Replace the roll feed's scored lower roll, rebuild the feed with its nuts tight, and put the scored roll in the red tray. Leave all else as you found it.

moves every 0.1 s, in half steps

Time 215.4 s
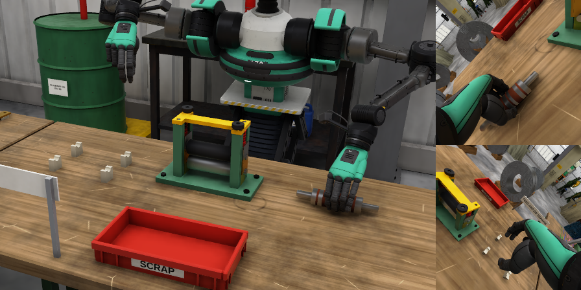C524 R445600584500600500495500400052t514513624i524580625m507580625r490540566l478539560e417575686 L577656523500600501555500583032t516475624i520427626m503430625r488433622l472414609e649588601

L500462500
L498434501497500499500
L497404502
L489392498
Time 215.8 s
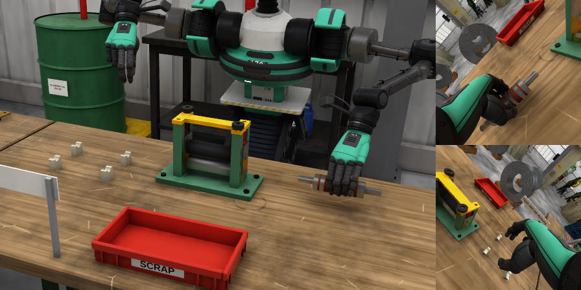C524 R445600584500600500495500400052t514513624i524580625m507580625r490540566l478539560e417575686 L577643522500600500555500584032t516475624i520427626m503430625r488433622l472414609e650586602

L476398489
L447426477
L420452461500498500500
L403474453e423482436
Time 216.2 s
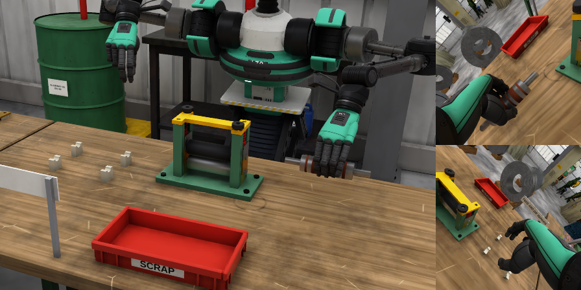C524 R446600584500600500495500400052t514513624i524580625m507580625r490540566l478539560e417575686 L564630516500600500555500584032t516475624i520427626m503430625r487433622l472414609e642583595

L399486451500496500500e412484438
L398492452e403488441
L398492452497498499500e399492451
L398490452497498499500e392498458
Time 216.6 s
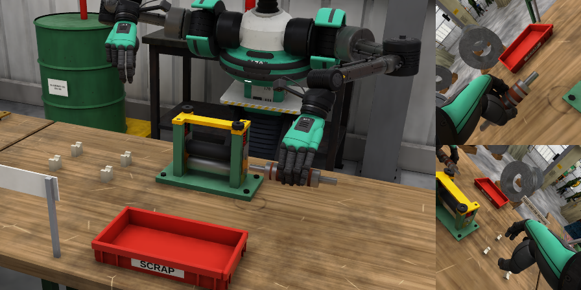C524 R445600584500600500495500400052t514513624i524580625m507580625r490540566l478539560e417575686 L543630505500600501553499585032t516475624i520427626m503430625r487433622l472414609e622581582

L398490452498496501500e386500467
L398490449e375502476
L402490451496498500500e370506486
L421496463496498500500e386510497
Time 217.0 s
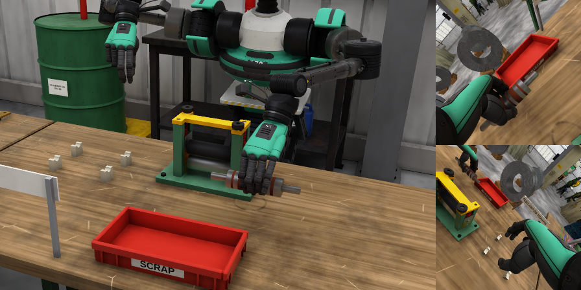C524 R445600584500600500495500400052t514513624i524580625m507580625r490540566l478539560e417575686 L521631494500600502552499586032t516475624i520427626m503430625r487433622l472414609e595582576

L446502475e412510504
L475500487497498499500e451506505
Le485500503
hold
